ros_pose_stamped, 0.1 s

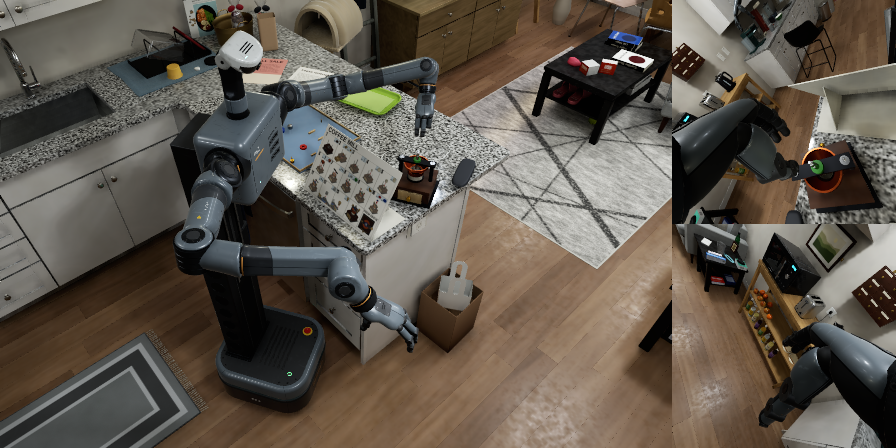R 634 -446 395, -1 0 -100, 100 7 -1, 96, tips 16 -13 122, 29 106 123, 6 107 124, -18 107 121. L 521 515 317, 0 0 -100, -20 98 0, 40, tips 16 -19 123, 26 -75 124, 6 -75 125, -13 -40 67. Base. Camera 756 -1148 1494, -23 66 -71, 95 31 -2
right_pose: {position: {x: 0.6337, y: -0.4457, z: 0.3954}, orientation: {x: -0.683, y: -0.730, z: 0.002, w: 0.003}}
right_gripper: {position: 0.0960}
right_thumb: {thumb_x: 0.0165, thumb_y: -0.0129, thumb_z: 0.1218}
right_index: {index_x: 0.0291, index_y: 0.1060, index_z: 0.1235}
right_middle: {middle_x: 0.0056, middle_y: 0.1068, middle_z: 0.1244}
right_ring: {ring_x: -0.0180, ring_y: 0.1069, ring_z: 0.1210}
left_pose: {position: {x: 0.5207, y: 0.5149, z: 0.3171}, orientation: {x: -0.100, y: 0.995, z: -0.001, w: 0.000}}
left_gripper: {position: 0.0397}
left_thumb: {thumb_x: 0.0162, thumb_y: -0.0186, thumb_z: 0.1232}
left_index: {index_x: 0.0261, index_y: -0.0746, index_z: 0.1243}
left_middle: {middle_x: 0.0056, middle_y: -0.0750, middle_z: 0.1247}
left_ring: {ring_x: -0.0131, ring_y: -0.0402, ring_z: 0.0666}
base: {forward: 0.0000, left: 0.0000, turn_left: 0.000}

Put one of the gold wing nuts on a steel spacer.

right_pose: {position: {x: 0.6302, y: -0.4462, z: 0.3975}, orientation: {x: -0.683, y: -0.730, z: 0.000, w: 0.001}}
right_thumb: {thumb_x: 0.0167, thumb_y: -0.0124, thumb_z: 0.1220}
right_index: {index_x: 0.0294, index_y: 0.1065, index_z: 0.1231}
right_ring: {ring_x: -0.0176, ring_y: 0.1069, ring_z: 0.1210}
left_pose: {position: {x: 0.5174, y: 0.5145, z: 0.3192}, orientation: {x: -0.100, y: 0.995, z: -0.001, w: 0.003}}
left_gripper: {position: 0.0396}
left_thumb: {thumb_x: 0.0164, thumb_y: -0.0189, thumb_z: 0.1229}
left_index: {index_x: 0.0264, index_y: -0.0739, index_z: 0.1243}
left_middle: {middle_x: 0.0056, middle_y: -0.0757, middle_z: 0.1246}
left_ring: {ring_x: -0.0131, ring_y: -0.0402, ring_z: 0.0667}
base: {forward: -0.0357, left: 0.0001, turn_left: -0.002}
